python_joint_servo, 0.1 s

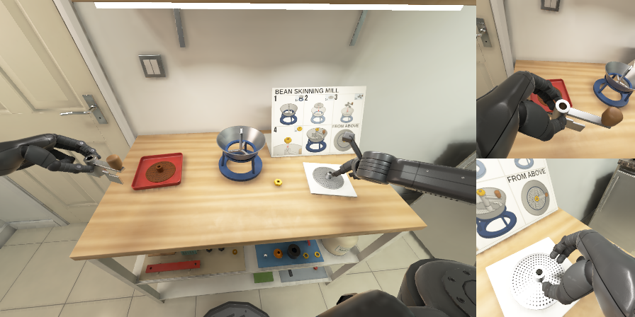R joints 69 99 -90 120 33 -62 133, 378 -544 71, 46 9 -88, 18 -98 0, 40, tips 15 19 124, 24 74 125, 6 75 125, -10 40 66, -21 39 60. L joints 93 71 -81 111 104 -45 47, 472 192 263, -7 -70 -71, -100 9 0, 17, tips 16 -31 124, 24 -64 125, 6 -63 125, -11 -43 56, -22 -42 51. Torso joints 312. Base. Head -20 41. Camera 83 -29 550, 69 -26 -68, -34 -94 1
right.servo_j([1.211, 1.733, -1.566, 2.097, 0.575, -1.074, 2.317])
right.gripper.move(0.040)
right.move_thumb(0.015, 0.019, 0.124)
right.move_index(0.024, 0.074, 0.125)
right.move_middle(0.006, 0.075, 0.125)
right.move_ring(-0.010, 0.040, 0.066)
right.move_little(-0.021, 0.039, 0.060)
left.servo_j([1.624, 1.243, -1.413, 1.938, 1.814, -0.782, 0.826])
left.gripper.move(0.017)
left.move_thumb(0.016, -0.031, 0.124)
left.move_index(0.024, -0.064, 0.125)
left.move_middle(0.006, -0.063, 0.125)
left.move_ring(-0.011, -0.043, 0.056)
left.move_little(-0.022, -0.042, 0.051)
torso.move(0.312)
base.move(0.000, 0.000, 0.000)
head.move(-0.346, 0.719)

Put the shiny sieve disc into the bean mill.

right.servo_j([1.189, 1.677, -1.590, 2.053, 0.532, -1.062, 2.366])
right.move_middle(0.006, 0.074, 0.125)
left.servo_j([1.624, 1.243, -1.413, 1.938, 1.816, -0.783, 0.825])
left.gripper.move(0.002)
left.move_thumb(0.020, -0.053, 0.115)
left.move_index(0.022, -0.051, 0.120)
left.move_middle(0.006, -0.056, 0.122)
left.move_ring(-0.010, -0.043, 0.056)
left.move_little(-0.021, -0.042, 0.051)
